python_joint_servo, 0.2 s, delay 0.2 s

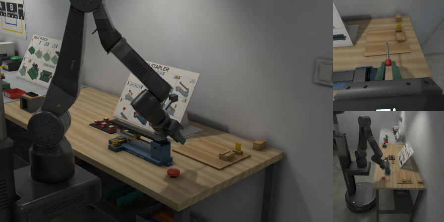R joints 44 25 110 75 30 73, 430 -232 109, 71 -1 -71, -1 -100 1, 17. Torso joints 413. Base. Camera -596 -1212 668, 67 68 -30, 72 -70 2
arm.servo_j([0.772, 0.443, 1.921, 1.314, 0.526, 1.269])
arm.gripper.move(0.017)
torso.move(0.413)
base.move(0.000, 0.000, 0.000)

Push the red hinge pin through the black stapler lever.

arm.servo_j([0.884, 0.261, 2.143, 1.308, 0.600, 1.172])
arm.gripper.move(0.009)
